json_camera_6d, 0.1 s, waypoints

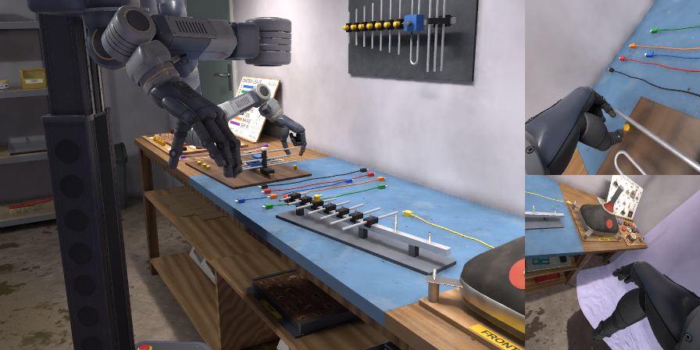R -95 -16 844, 3 97 25, 91 8 -41, 96, tips 15 -12 123, 21 106 124, 4 106 125, -13 107 122, -28 104 102. L 114 -80 1856, 8 97 24, -100 7 5, 14, tips 15 -26 124, 16 -67 125, 7 -44 74, -10 -41 66, -21 -39 60. Base. Camera 452, -4 -97 -24
{"right": {"position": [-0.095, -0.016, 0.844], "rotation": [0.419, -0.238, 0.876, 0.907, 0.076, -0.413], "gripper": 0.096, "thumb": [0.015, -0.012, 0.123], "index": [0.021, 0.106, 0.124], "middle": [0.004, 0.106, 0.125], "ring": [-0.013, 0.107, 0.122], "little": [-0.028, 0.104, 0.102]}, "left": {"position": [0.114, -0.080, 1.856], "rotation": [-0.034, 0.238, -0.971, -0.996, 0.066, 0.051], "gripper": 0.014, "thumb": [0.015, -0.026, 0.124], "index": [0.016, -0.067, 0.125], "middle": [0.007, -0.044, 0.074], "ring": [-0.010, -0.041, 0.066], "little": [-0.021, -0.039, 0.060]}, "base": [0.000, 0.000, 0.000]}

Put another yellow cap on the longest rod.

{"right": {"position": [-0.095, -0.016, 0.845], "rotation": [0.419, -0.239, 0.876, 0.907, 0.076, -0.413], "gripper": 0.096, "thumb": [0.015, -0.012, 0.123], "index": [0.021, 0.106, 0.124], "middle": [0.004, 0.106, 0.125], "ring": [-0.013, 0.107, 0.122], "little": [-0.028, 0.104, 0.102]}, "left": {"position": [0.115, -0.065, 1.859], "rotation": [-0.010, 0.247, -0.969, -0.997, 0.076, 0.029], "gripper": 0.014, "thumb": [0.015, -0.026, 0.124], "index": [0.016, -0.067, 0.125], "middle": [0.007, -0.043, 0.073], "ring": [-0.010, -0.041, 0.065], "little": [-0.021, -0.039, 0.060]}, "base": [0.000, 0.000, 0.000]}
